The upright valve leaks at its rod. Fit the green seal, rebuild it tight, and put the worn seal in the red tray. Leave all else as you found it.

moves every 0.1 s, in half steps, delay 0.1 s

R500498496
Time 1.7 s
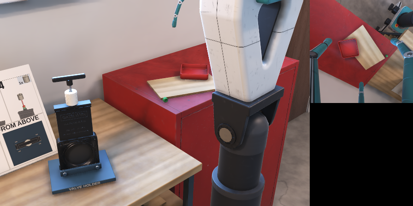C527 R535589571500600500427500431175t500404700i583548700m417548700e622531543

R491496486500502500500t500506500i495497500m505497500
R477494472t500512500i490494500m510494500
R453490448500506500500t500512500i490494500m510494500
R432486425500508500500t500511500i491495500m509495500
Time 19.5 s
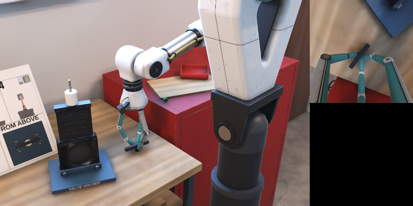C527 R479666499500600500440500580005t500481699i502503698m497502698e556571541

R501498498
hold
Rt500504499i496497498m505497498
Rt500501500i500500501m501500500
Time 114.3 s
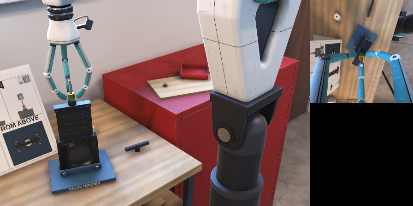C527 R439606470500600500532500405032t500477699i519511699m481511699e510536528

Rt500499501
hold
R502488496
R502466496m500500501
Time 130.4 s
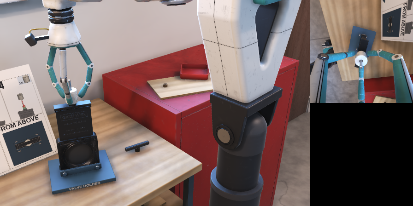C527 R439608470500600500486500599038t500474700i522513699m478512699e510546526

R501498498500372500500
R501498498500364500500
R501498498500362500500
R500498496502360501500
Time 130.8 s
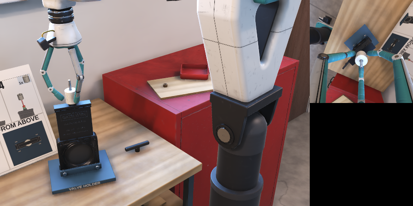C527 R439608470500600500424500564038t500474700i522513699m478512699e510543527

R500498496500360500500e498478504
R500498496500360500500
R499496497500360500500
R501498498500360500500
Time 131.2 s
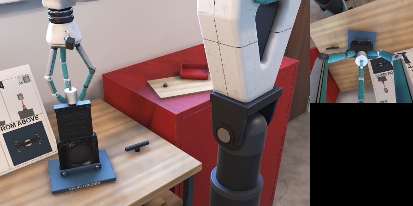C527 R439607470500600500400500502038t500474700i522513699m478512699e510541528

R499498497500360500500
R500498496500360500500
R499498497500360500500e497482501
R500498496500360500500
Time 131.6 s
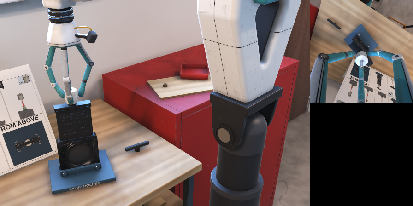C527 R439607470500600500428500430038t500474700i522513699m478512699e510539528

R501498498500360500500
R499498497500360500500
R499496497500360500500
R500496496500360500500e501484503
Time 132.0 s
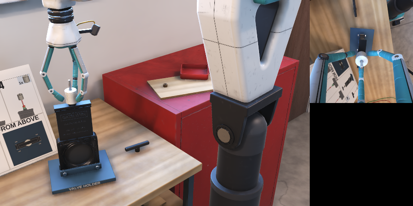C527 R439607470500600500498500400038t500474700i522513699m478512699e510536528

R502498496500360500500
R502498496500360500500
R501498498500360500500
R499498497499360502500
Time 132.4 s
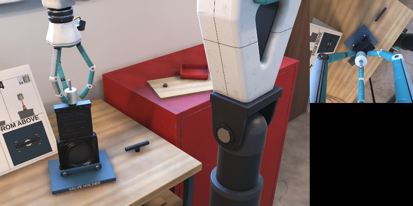C527 R439607470501600500569499428038t500474700i522513699m478512699e509534528

R499498497499360502500
R499498497499360502500e503488504
R499496497502360501500
R499496497502382501500
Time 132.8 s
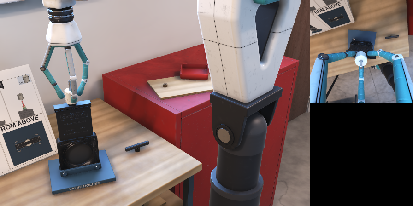C527 R439607470500600500600500508038t500474700i522513699m478512699e510532529

R500498496500424500500
hold
hold
hold
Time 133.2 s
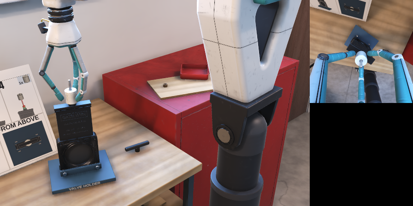C527 R439607470500600500592500539038t500474700i522513699m478512699e509531528

hold
Rt500503500i498499500m502499500
Rt500505500i497498500m504498500
Rt500505500i497498500
Rt500505500i497498500m504498500
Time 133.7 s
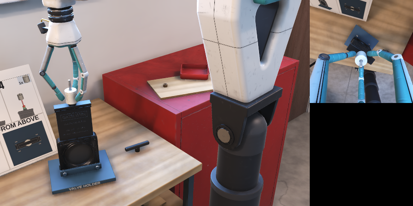C527 R439607470500600500592500540032t500478700i520512699m480511699e510531528

Rt500501500i497498500m504498500
Ri497498500m500501500
Rt500504499m503498499
Rt500510497i493496497m509495497
Rt500511497i490494497m512493496
Ri490494497
Rm511493496
hold
R502498496500506500500
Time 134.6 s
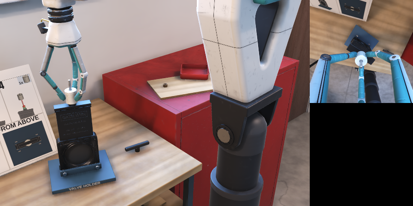C527 R439607470500600500592500540027t500480699i517510699m482511699e510531528

R502498496500542500500
R502498496500586500500
R502498496500618500500
R501498498501634498500e502506501
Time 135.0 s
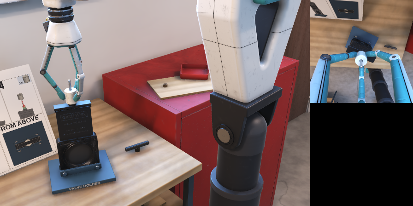C527 R439607470500600499600500505027t500480699i517509699m483511699e510533529

R501498498501638498500i489496496m509492497
R499498497501640498500
R499498497500640500500t500511497i488495496m511491496
R499498497500640500500
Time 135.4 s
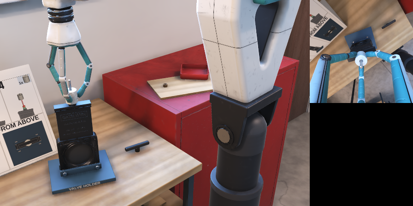C527 R439607470500600500575500433027t500481699i517510699m482511699e510534528

R499498497500640500500e502506501
R500498496501640498500
R500498496501640498500t500509498i490495497m510491497
R500498496501640498500
